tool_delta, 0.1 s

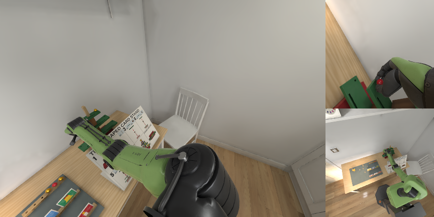R -540 572 446, -7 92 37, -98 -14 17, 10, tips 13 38 122, 24 60 126, 5 65 126, -10 43 56. Base. Head -60 39. Camera 737, 0 62 78, 100 0 0

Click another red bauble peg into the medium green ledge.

R511489524505502498490t504516493i497488495m500486495r500500500 B500500500 E500500
